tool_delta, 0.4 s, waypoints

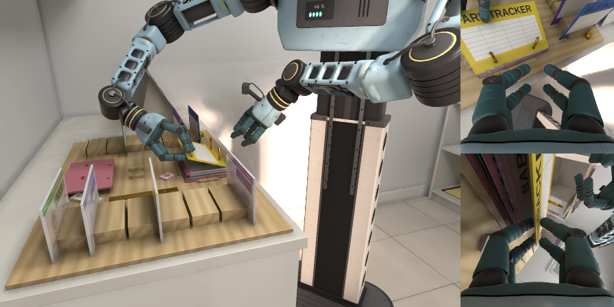R -117 271 755, 82 53 -22, 57 -80 18, 6, tips 18 -11 130, 19 12 131, -19 10 130, -19 -11 131. L 26 254 840, -62 71 32, 20 -25 95, 19, tips 19 18 131, 19 -18 131, -19 -18 131, -19 18 131. Base. Camera 1140, -1 34 94, 100 2 0

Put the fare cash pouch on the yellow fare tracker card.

R357546456555509478509t500495501i500504500m500505501r500496500 L500500500500500500501t500500500i500500500m500500500r500500499 B500500500
